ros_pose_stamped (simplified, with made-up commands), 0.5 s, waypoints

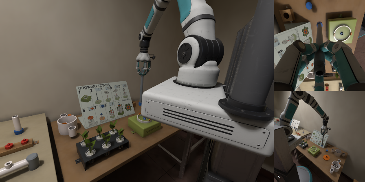R 447 -324 1106, 1 0 -100, -18 98 0, 16, tips 0 -15 146, 15 -5 146, 10 13 146, -10 13 146, -15 -5 146. Base. Camera 15 499 1254, 47 -83 -30, -86 -51 5
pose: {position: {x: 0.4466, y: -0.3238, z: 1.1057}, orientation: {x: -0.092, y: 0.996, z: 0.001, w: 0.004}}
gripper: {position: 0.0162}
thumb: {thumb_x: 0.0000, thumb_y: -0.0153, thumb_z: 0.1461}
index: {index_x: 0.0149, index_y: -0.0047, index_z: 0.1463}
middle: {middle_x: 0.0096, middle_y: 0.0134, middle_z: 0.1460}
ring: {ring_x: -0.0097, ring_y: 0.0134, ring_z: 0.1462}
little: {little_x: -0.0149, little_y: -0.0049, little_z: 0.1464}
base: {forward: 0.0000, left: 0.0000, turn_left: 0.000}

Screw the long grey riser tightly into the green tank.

pose: {position: {x: 0.3816, y: -0.2352, z: 1.1233}, orientation: {x: -0.293, y: 0.956, z: 0.002, w: 0.002}}
gripper: {position: 0.0013}
thumb: {thumb_x: 0.0000, thumb_y: -0.0077, thumb_z: 0.1415}
index: {index_x: 0.0029, index_y: -0.0001, index_z: 0.1394}
middle: {middle_x: 0.0022, middle_y: 0.0032, middle_z: 0.1391}
ring: {ring_x: -0.0017, ring_y: 0.0027, ring_z: 0.1392}
little: {little_x: -0.0023, little_y: -0.0009, little_z: 0.1393}
